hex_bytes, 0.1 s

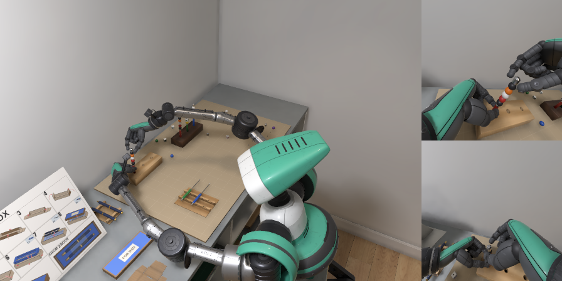R -323 922 1217, -30 81 -50, -86 0 52, 10, tips 15 29 124, 15 65 125, 6 43 74, -10 40 66, -22 39 59. L -331 1016 1206, 44 52 73, 86 0 -52, 0, tips 16 -36 125, 17 -55 126, 7 -45 62, -10 -43 56, -22 -41 51. Base. Camera 1092, 0 58 81, 100 -1 0

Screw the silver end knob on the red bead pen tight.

7F98027F97F07FF818F5D800800800800800800800800800800800800800800800800800800800800800FFF800800800800800800800800800800800800800800800800800800
